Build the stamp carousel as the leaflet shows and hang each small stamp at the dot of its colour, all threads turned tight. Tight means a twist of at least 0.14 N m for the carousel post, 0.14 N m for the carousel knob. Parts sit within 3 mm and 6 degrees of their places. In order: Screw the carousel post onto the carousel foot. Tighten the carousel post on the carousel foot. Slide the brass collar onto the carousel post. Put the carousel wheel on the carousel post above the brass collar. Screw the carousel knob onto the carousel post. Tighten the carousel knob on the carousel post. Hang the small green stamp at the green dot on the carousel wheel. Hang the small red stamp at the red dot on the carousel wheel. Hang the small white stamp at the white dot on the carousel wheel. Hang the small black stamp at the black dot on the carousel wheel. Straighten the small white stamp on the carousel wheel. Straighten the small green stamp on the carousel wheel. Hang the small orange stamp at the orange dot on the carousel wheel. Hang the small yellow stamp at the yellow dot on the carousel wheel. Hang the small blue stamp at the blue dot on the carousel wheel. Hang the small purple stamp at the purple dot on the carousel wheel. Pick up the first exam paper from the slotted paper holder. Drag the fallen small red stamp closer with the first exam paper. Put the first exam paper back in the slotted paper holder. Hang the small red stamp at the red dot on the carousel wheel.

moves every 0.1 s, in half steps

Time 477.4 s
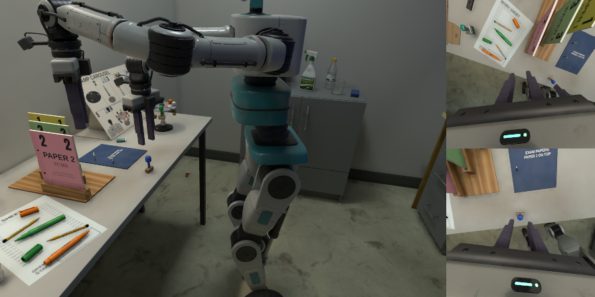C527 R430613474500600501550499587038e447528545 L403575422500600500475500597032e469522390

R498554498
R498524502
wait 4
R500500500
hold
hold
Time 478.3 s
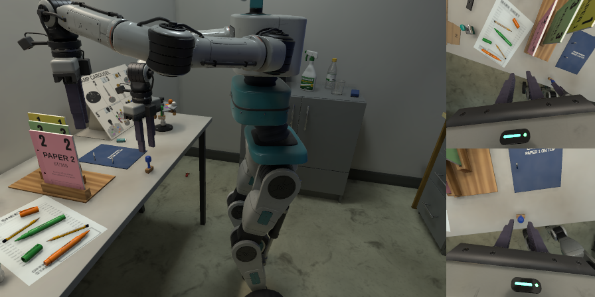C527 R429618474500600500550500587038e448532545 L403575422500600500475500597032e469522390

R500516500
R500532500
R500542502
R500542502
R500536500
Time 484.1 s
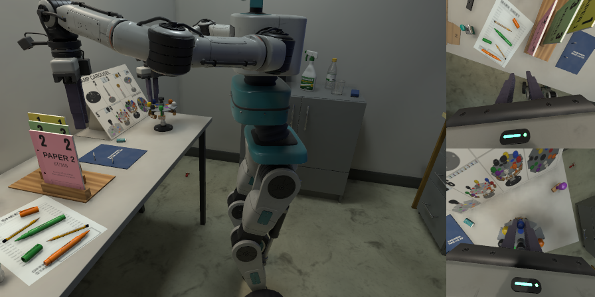C527 R411611590500600500573500569021e477527622 L403575422500600500475500597032e469522390

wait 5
R502500500
hold
hold
R500500498500500500511
hold
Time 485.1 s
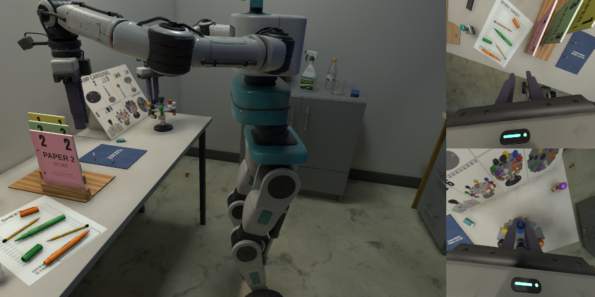C527 R411611590500600500573500569021e477527622 L403575422500600500475500597032e469522390

hold
hold
hold
hold
R500494500
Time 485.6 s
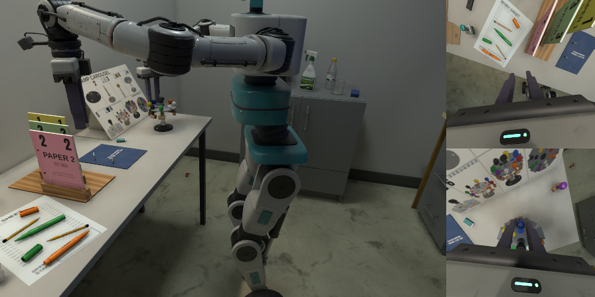C527 R411611590500600500573500569032e477527622 L403575422500600500475500597032e469522390

R500470502
R500444504498502500507
R500432518498508500500
R500432538500516500500
R502444564500526500500
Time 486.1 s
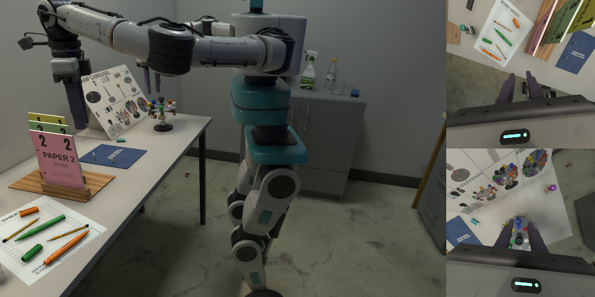C527 R411598594500600500577501564039e480524624 L403575422500600500475500597032e469522390

R502460584500534500500
R502486600500540500500e526492515
R501514607500544500500
R500540603500544500500
R503562594502542498500
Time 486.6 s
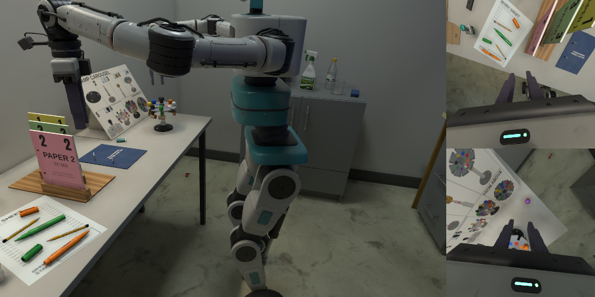C527 R411595617499600499594501535039e487524628 L403575422500600500475500597032e469522390

R500578572502538500500
R500586548502532502500
R499580524502520502500
R499562508
R500534500
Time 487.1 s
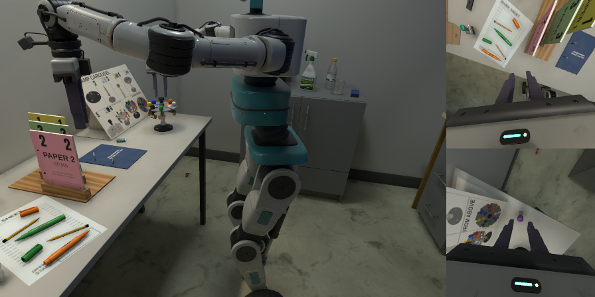C527 R412616632500600500600500508039e485530627 L403575422500600500475500597032e469522390

R500510498500500500500
hold
hold
hold
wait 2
R500516502
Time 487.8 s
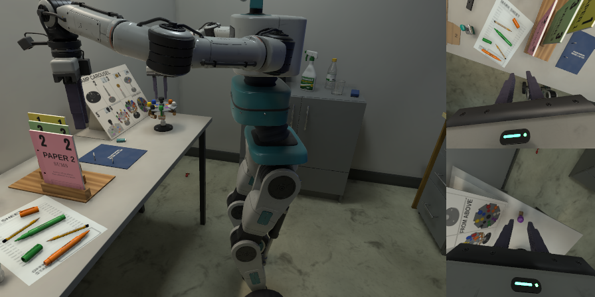C527 R412618632500600500600500508039e484531627 L403575422500600500475500597032e469522390

R500532502
R500542500
R498542500
R498534500
R500524500500500500475
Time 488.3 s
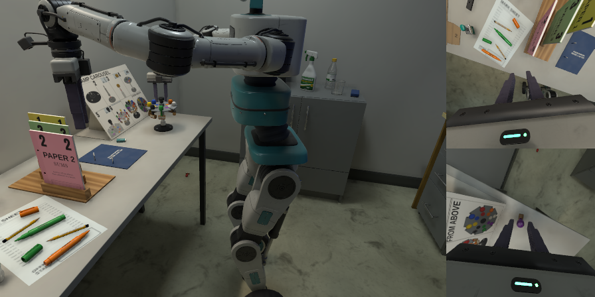C527 R412628632500600500600500508039e482535625 L403575422500600500475500597032e469522390

hold
R500504500
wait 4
R500500500500500500492
hold
hold
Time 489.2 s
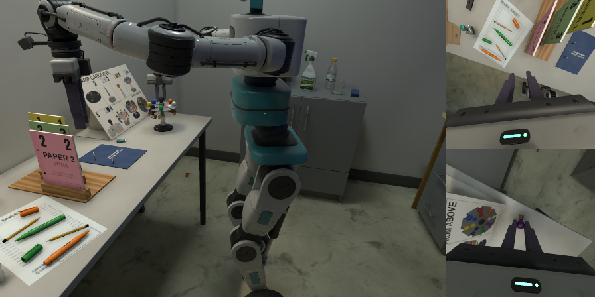C527 R412629632500600500600500508021e482535625 L403575422500600500475500597032e469522390

R500464500
R504428498500504500500
R518412486500512500500e535460522
R539414471500518500500
R561420457500524498500
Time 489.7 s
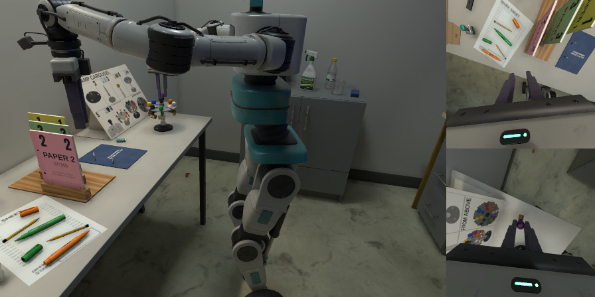C527 R414614630499600500600501502021e490528630 L403575422500600500475500597032e469521390

R580430440498528498500
R586448425498530498500
R590468413498530498500
R587486405498530496500
R585498399498532496500
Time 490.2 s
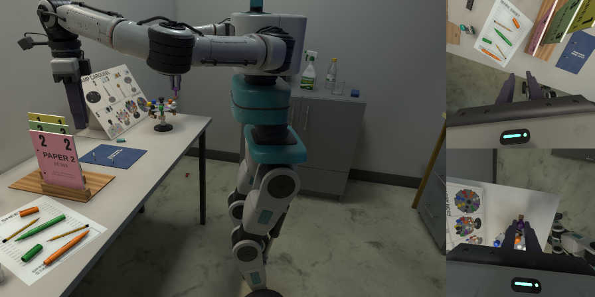C527 R438600608499600501596501473021e508527636 L403575422500600500475500597032e469521390

R574508393498532498500
R562514390498530498500
R534522395498526498500
R503526403498522498500
R480528418498520498500e414490474 Le502500500
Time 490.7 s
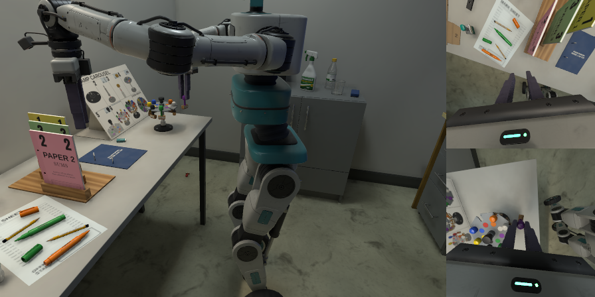C527 R451603583499600501587501450021e502527634 L403575422500600500475500597032e469521390

R464526434498516498500
R456522449498512500500
R457520461
R471512477
hold
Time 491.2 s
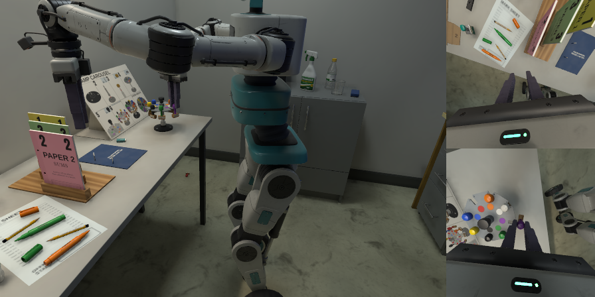C527 R440609568500600500581500441021e484526627 L403575422500600500475500597032e469521390

hold
hold
R500500500500502500500
hold
hold
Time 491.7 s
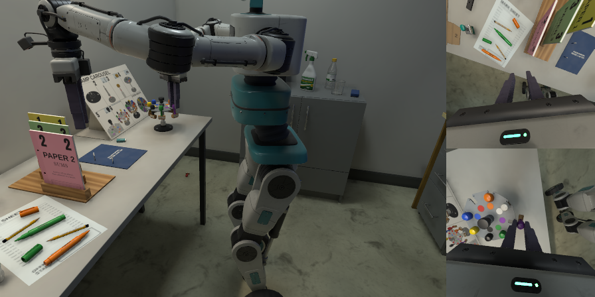C527 R440609567500600500580500440021e484526627 L403575422500600500475500597032e469521390

R493500507
R483502512
R480502514
R482502514
R484502514
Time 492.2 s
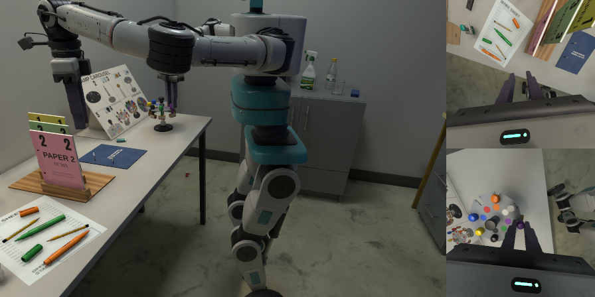C527 R437610570500600500580500440021e484526627 L403575422500600500475500597032e469521390

R487504512
R491504507
R494504503
R498504500
R500504500
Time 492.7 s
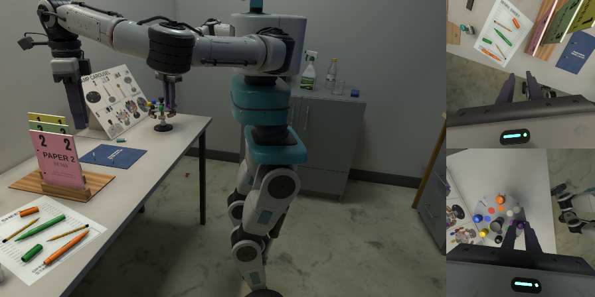C527 R434611572500600500580500440021e484527627 L403575422500600500475500597032e469521390

hold
R500502500
hold
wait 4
R500500500500500500511
hold
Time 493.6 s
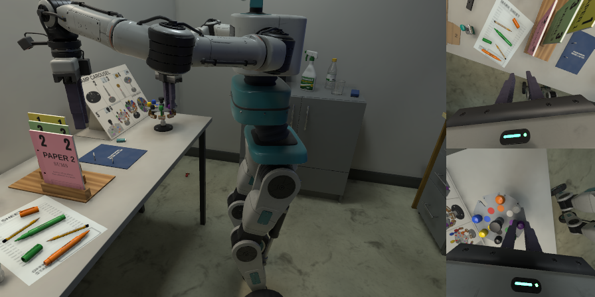C527 R434611572500600500580500440021e484527627 L403575422500600500475500597032e469521390

hold
hold
R500482500500502500500 L514492512500502500500
R500452500500504500500 L538478534500508500500
R506430497500522500506 L563462553500518502500
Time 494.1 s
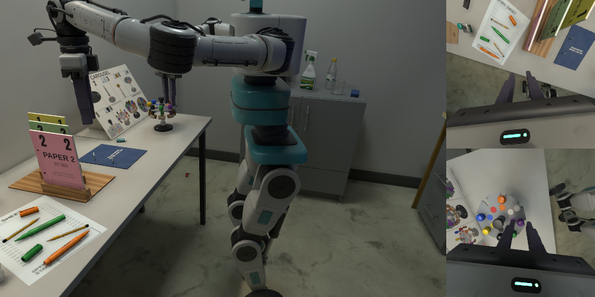C527 R434604572500600500578500437038e484526627 L408572427500600500480500598032e470521389

R513422490500554500500e508472503 L580452567502534500500
R518430484500576498500 L589450574502544500500e511474493
R522444481500584498500 L592450576500546498500e510458499
R526456481500588498500 L592448578500546498500e509442507
R526460481500590500500 L592448578500548498500e502450514
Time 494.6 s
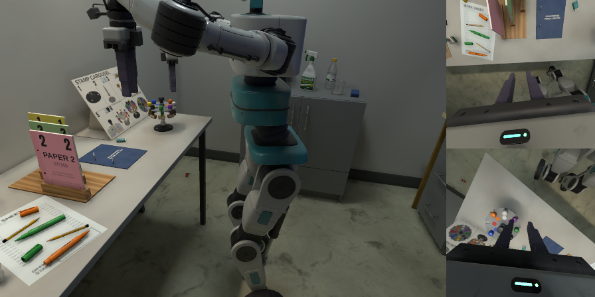C527 R440588568500600500516500401038e486520627 L432558447499600500520501598032e474512387

R528460479500590500500 L592448578502548498500e500448520
R529462474500590498500 L590448578502548498500e497444529
R531464474500590498500 L590448578500546498500e490450537
R531466474500590500500 L590450578500544498500e485456546
R535466472500590500500 L580456567502534498500
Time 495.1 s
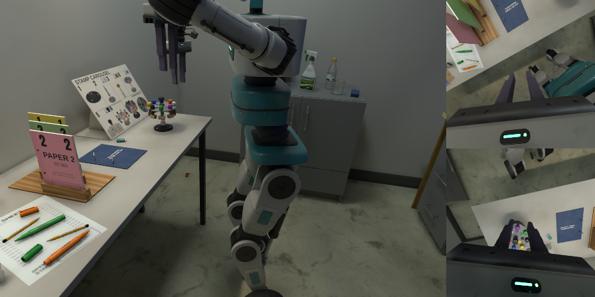C527 R449578561500600500436500423038e485515626 L456545468499600499559501581032e472498396

R539464469498588498500 L562464551502520498500
R538462467498574498500 L538478534502510498500
R537464469500550498500 L516490516
R527474477500526498500
R513488488
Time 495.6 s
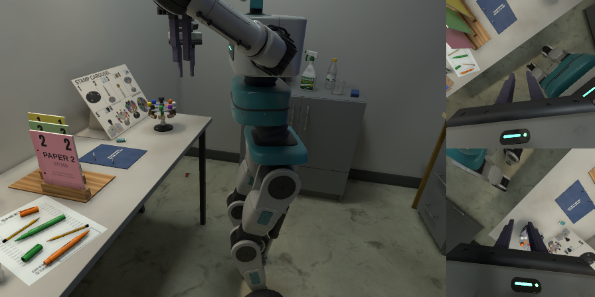C527 R457569553500600500407500462038e484510624 L463540473500600500564500577032e471493401

R504498498
R500500500500500500500
hold
hold
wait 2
B500500499
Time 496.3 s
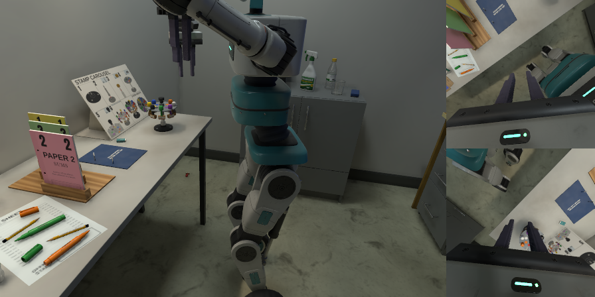C527 R458569553500600500407500462038e483509624 L463540473500600500564500577032e471494401

B500500495
B500500490
B500500485
B499500479
B499500474
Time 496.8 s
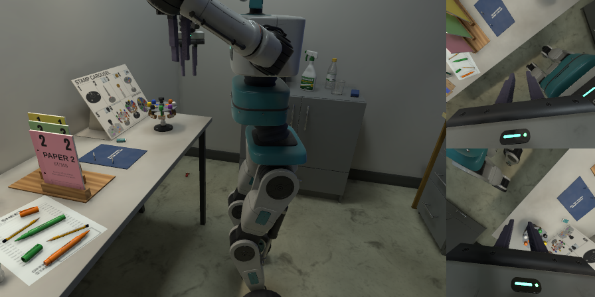C527 R459569556500600500406500466038e489509626 L462540476500600501566500575032e467494404

R502500502 B499500469
L500500502 B500500465
B500500460
B499500455
B498500450
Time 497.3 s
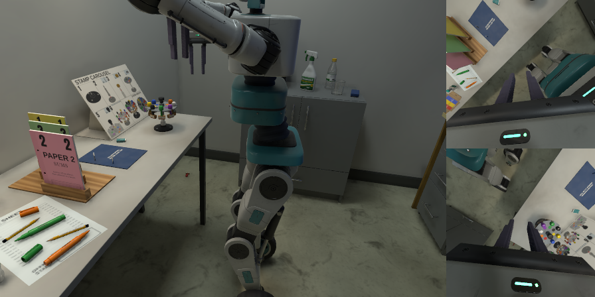C527 R468569566500600500402500478038e508509632 L460540487500600501576500565032e454494416

B499500446
B499500442
B499500439
B499500435
B498500432
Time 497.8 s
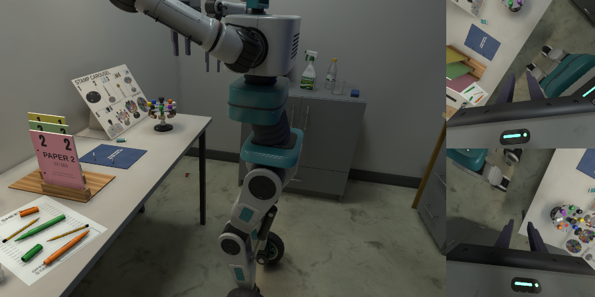C527 R485569580500600500400500500038e539509635 L460540504500600500588500547032e438494437

R501500502 B498500429
B498500426
B499500423
B499500421
B498501419
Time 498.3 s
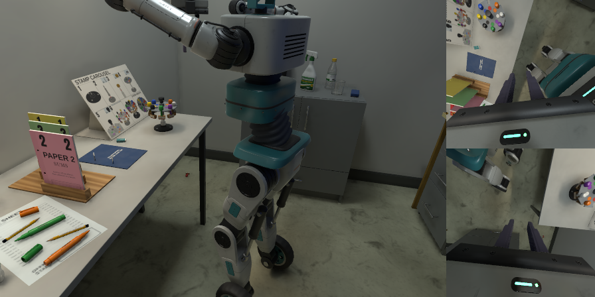C527 R513569593500600500405500531038e579509630 L466540528500600500598500518032e425494468

B498501418
B498500417
B498500416
L501500503 B498500415
B499500414
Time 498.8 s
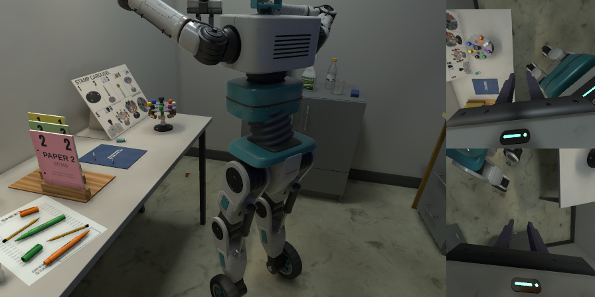C527 R541569596500600500418500557038e618509610 L478540547500600500599500489032e422494505

B499500414
B498500415
B498500416
L500500498 B498500417
B498500418
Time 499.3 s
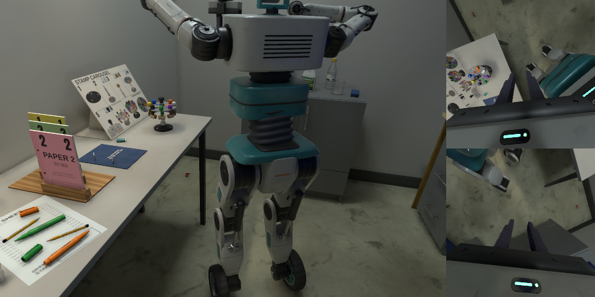C527 R576569589500600500443500582038e650509579 L499540566500600500589500455032e430494543

B498500419
B499500421
B499500424
B498500427
B498500430
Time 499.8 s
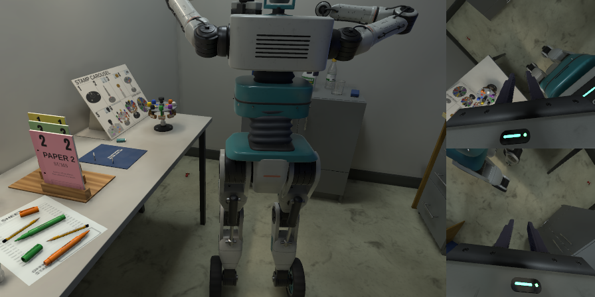C527 R601569574500600500470500595038e669509542 L521541575500600500572500430032e449494572

B498501433
B499501436
B499500439
B499500443
B499500447
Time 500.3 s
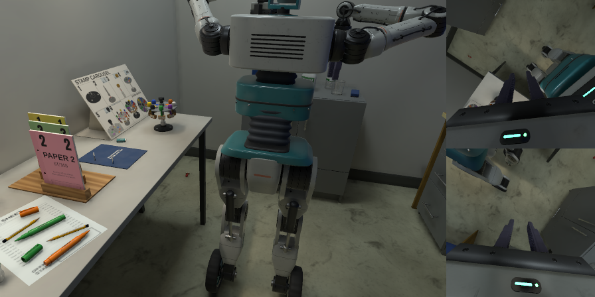C527 R616569558500600500491500600038e676509510 L538541577500600500555500416032e469494592

R498500501 B499500452
L498500501 B499500456
B499500461
B499500465
B500500470
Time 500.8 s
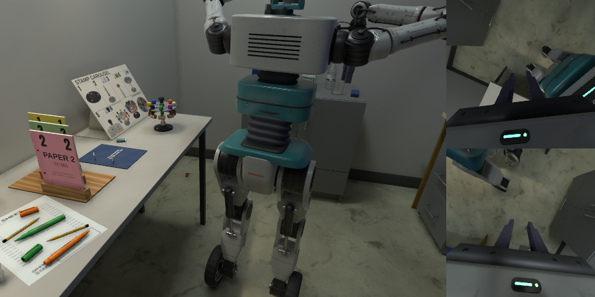C527 R626569543500600500510500600038e676509487 L553540575500600500539500408032e485494602

B500500476
L498500501 B500500481
B499500486
R498500501 B499500491
hold
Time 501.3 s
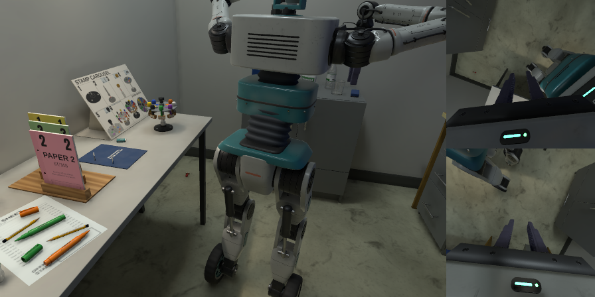C527 R629569537500600500516500599038e675509478 L558540574500600500532500405032e492494605

B504500499
B511500500
B520500500
B528500500
B535500500
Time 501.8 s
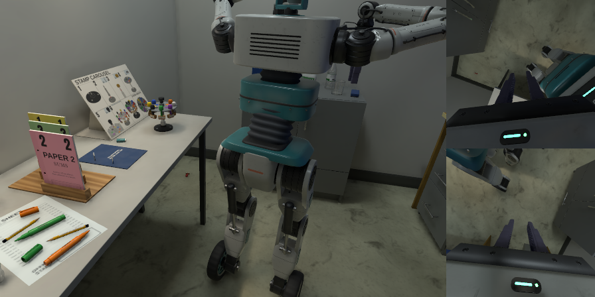C527 R633569544500600500516500599038e679509485 L562540581501600500532500405032e496494612

B542500501
B548500501
B554500500
B559500500
B563500500
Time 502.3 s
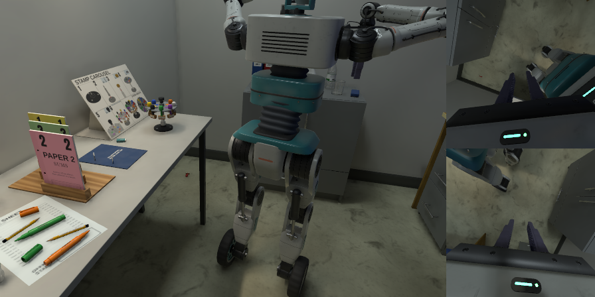C527 R646569568500600500516500599038e692509509 L575540605501600500532500405032e509494636

B566500501
B569500501
B570500501
B570500500
B569500500
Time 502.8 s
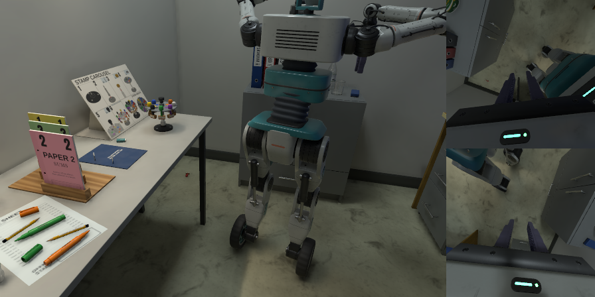C527 R664569601500600500516500599038e711509542 L593540638501600500533500405032e527494669

L499500498 B567500500
B565500501
B561500501
B557500501
B551500500
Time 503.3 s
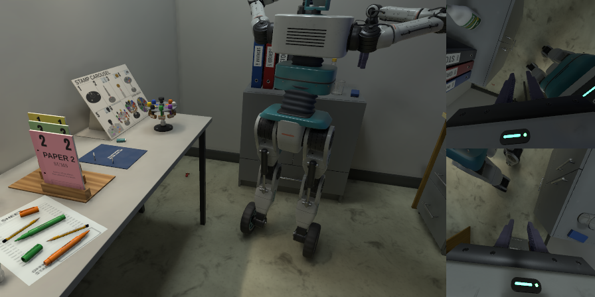C527 R681569632500600500516500599038e728509573 L610541668500600500533500406032e544494699

B545500500
B538500500
B531500500
B524500500
B516500500
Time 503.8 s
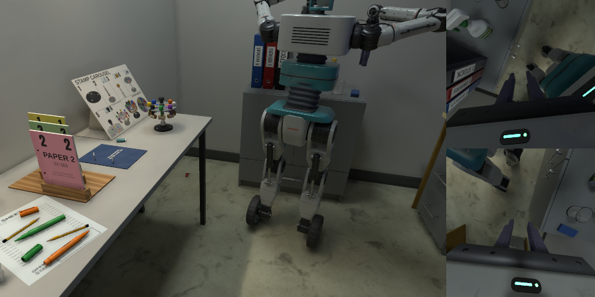C527 R691569649500600500516500599038e737509591 L619541686500600500533500406032e553494717

B508500500
B502500503
B500500511
B501500521
B504500530
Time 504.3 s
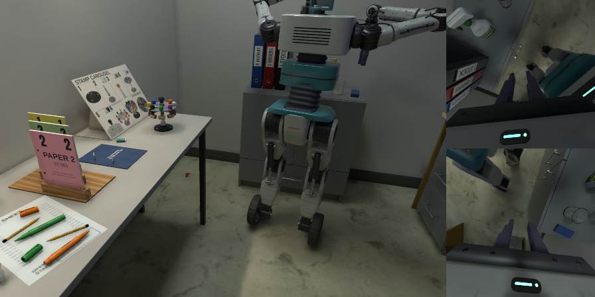C527 R690569654500600500513500599038e739509597 L618540688501600500536500407032e551494717

R500500503 B505500539
B506500548
L497500499 B506500555
B507501562
B507501568
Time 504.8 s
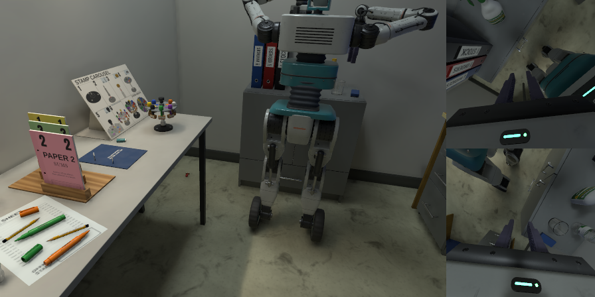C527 R681569672500600500494500600038e740509625 L604540692501600500553500415032e533494708

R498500501 B508501572
B508500576
B509500578
B509501580
B509501580
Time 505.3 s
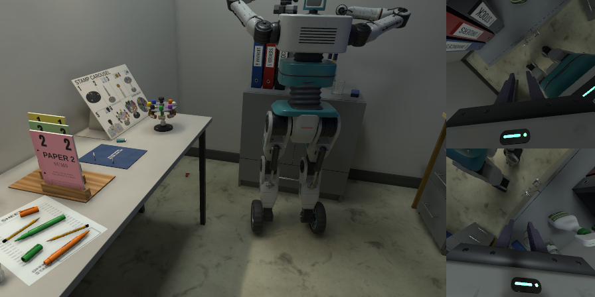C527 R661569696500600500465500594038e731509668 L581540693501600500575500434032e509494687

L498500500 B508501579
R500500500 B508500576
B508500573
B507501569
B506501563
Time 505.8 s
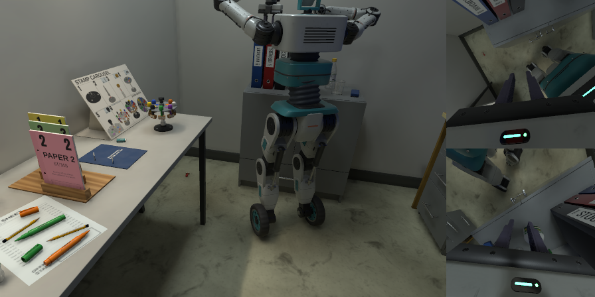C527 R636569713500600500440500580038e710509706 L560541687500600500591500458032e492494661

B506500556
B506500548
B505500540
R502500501 B503500532
L500500500 B502500523
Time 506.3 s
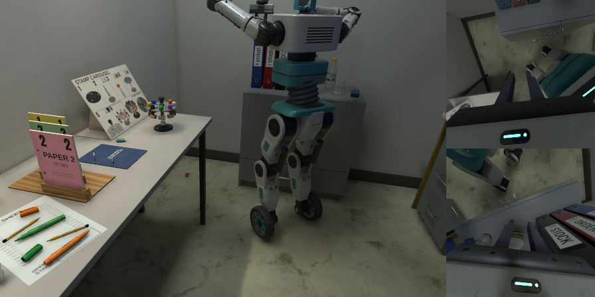C527 R618569720500600500427500568038e693509726 L548541680501600500597500474032e486494643

B501500513
R502500501 L501500503
L502500501 B500500501
B500500502
L500500500 B501500504
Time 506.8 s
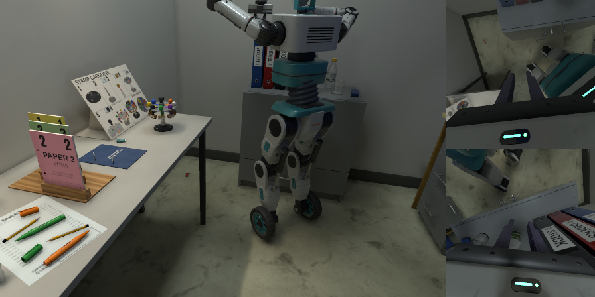C527 R616569720500600500425500566038e690509728 L547540679500600500597500477032e485494640

B501500505
B501500507
B501500509
B501500510
B501500511
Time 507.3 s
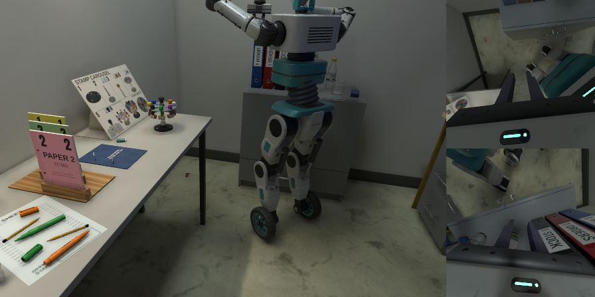C527 R613569721500600500423500564038e687509731 L545540678500600500598500480032e485494638

B501500512
B501500513
B502500514
B502500515
B502500516
